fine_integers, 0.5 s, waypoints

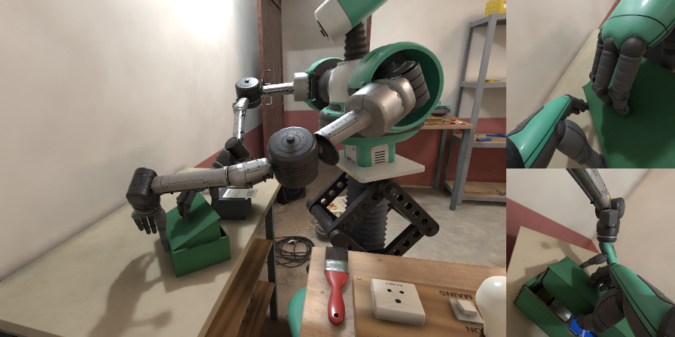R 522 98 100, 24 14 -96, 84 47 28, 57, tips 15 10 124, 21 83 125, 4 83 125, -13 84 122, -27 86 109. L 626 128 59, -7 -3 -100, -37 93 0, 96, tips 15 12 123, 21 -100 126, 4 -106 125, -12 -107 122, -28 -104 102. Base. Camera 425 812 456, -9 -95 -31, -99 11 -6
52231,9810,9980,14997,25744,3627,5746,1505,1039,12435,2142,8287,12548,400,8284,12523,-1262,8356,12161,-2741,8556,10909,62610,12843,5929,5841,-30096,236,9600,1492,1226,12289,2083,-10023,12594,363,-10649,12549,-1233,-10704,12179,-2751,-10408,10234,0,0,0

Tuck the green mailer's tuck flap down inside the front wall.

51124,9270,9516,15240,26126,2735,4338,1506,1741,12435,2144,8188,12448,392,7884,12522,-1267,8364,12159,-2747,8581,10881,62624,12859,5868,5786,-30099,225,9600,1540,1235,12286,2176,-9888,12626,369,-10664,12547,-1227,-10701,12182,-2766,-10499,10213,4,2,3
